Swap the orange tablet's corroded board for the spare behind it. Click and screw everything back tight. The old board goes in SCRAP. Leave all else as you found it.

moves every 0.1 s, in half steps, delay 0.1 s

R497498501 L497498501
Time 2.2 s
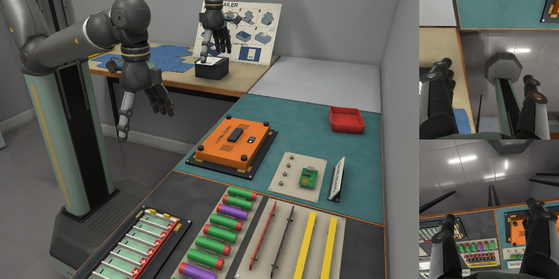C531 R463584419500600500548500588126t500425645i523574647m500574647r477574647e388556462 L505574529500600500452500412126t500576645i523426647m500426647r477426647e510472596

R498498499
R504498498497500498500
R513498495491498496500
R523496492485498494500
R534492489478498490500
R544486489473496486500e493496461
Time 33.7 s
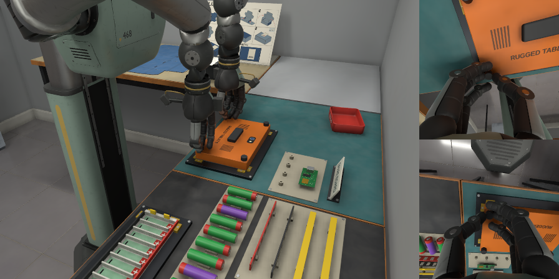C531 R494605425500600503511497599011t500486645i523504645m500515647r477504645e471498363 L515604470501600503441503419011t500514644i523497645m500485647r477500645e545492522

R498498503498384499500 L501498503498384499500
R498500503498382499500e506486512 L501498503500382500500
R498500503500380500500 L499500502501382498500
R498498503499382502500 L498500503501384498500i500501500e506514509
R498498503498382499500 L498498503500382500500
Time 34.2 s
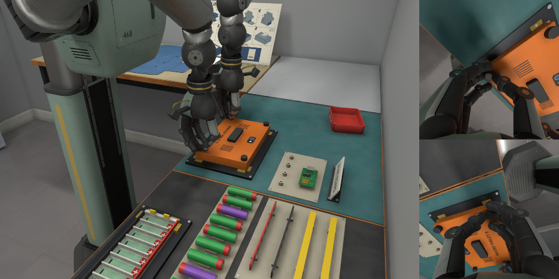C531 R494605425498600502415497553011t500486645i523503645m500515647r477504645e472495365 L515604470499600503547503412011t500514644i523497645m500485647r477500645e546496525

R496500502498384499500e507484515 L498500503500382500500m500508497
R496500502498382499500 L498500503501382498500
R496498502498382499500 L496498502501382498500e503512507
R497498501500382500500e504486515 L497500501500382500500
R497500501500382500500 L497500501500384500500
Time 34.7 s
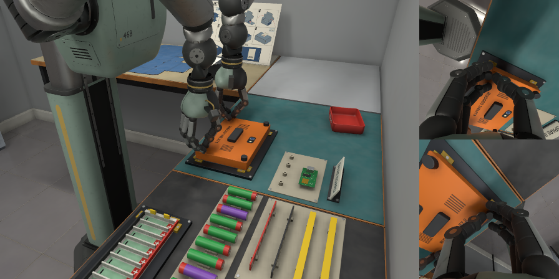C531 R494605426498600498415497447011t500486645i523503645m500515647r477504645e474491370 L515604471498600501600502505011t500514644i523498645m500485647r477500645e548500528

R497500501498384499500 L497498501501384498500
R497498501498382499500e500486510 L497498501501382498500e502510504
R497498501500382500500 L497500501501382498500
R497500501500382500500e497486505 L497500501499382497500e504508501
R498500499501382498500 L498500499498382499500
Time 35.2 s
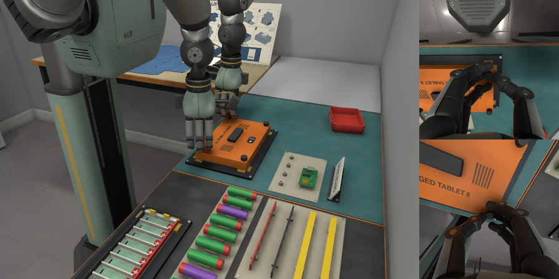C531 R494605426500600497511497401011t500486645i523503645m500515647r477504645e475487373 L515604471499600499540502592011t500514644i523498645m500485647r477500645e549503530

R498498499499386497500t500507497 L498500499500384500500t500494498m500507498
R500500500498418499500t500503499m500496499e498492503 L498498499500418500500t500497499m500503499e501504496
R500500500500468500500t500499500m500501500 L498500499500468500500t500501500m500499500
R500498500500494500500i500501500r500501500 Li500499500r500499500
Rm500501500 Lm500499500
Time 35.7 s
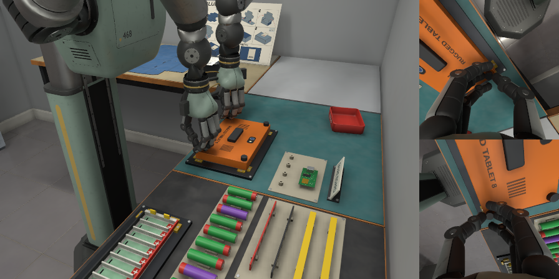C531 R494605426502600498580497439012t500486645i523503645m500516647r477504645e474484374 L515604471501600498461502592012t500515644i523498645m500485647r477500645e549505530

Rt500499500i500502500m500501500r500502500 Lt500501500i500498500m500499500r500498500
Rt500498500i500503500m500502500r500503500 Lt500502500i500497500m500498500r500497500
Rt500494500i500508501m500505500r500508501 Lt500506500i500492501m500495500r500492501
Rt500491499i500514501m500506499r500513501 Lt500510500i500486502m500493500r500486502
Rt500494500m500504500r500512502 Lt500507500i500487502m500495500r500484502
